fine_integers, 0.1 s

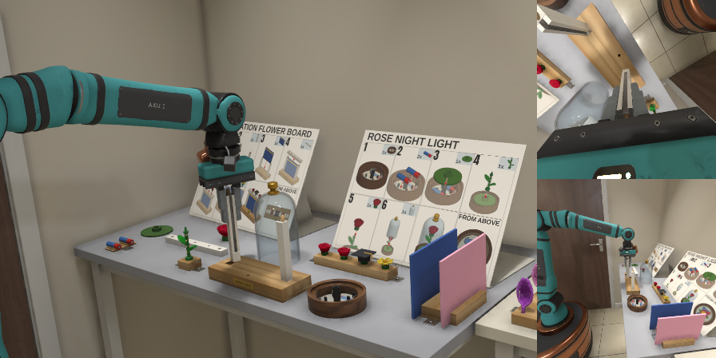R 676 42 156, 0 0 -100, -93 36 0, 18. Camera -246 -1061 595, 67 70 -25, 71 -70 -9
67633,4160,15627,-17796,25884,1,1774

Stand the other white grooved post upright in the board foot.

69363,7908,14883,-21533,22885,13,41
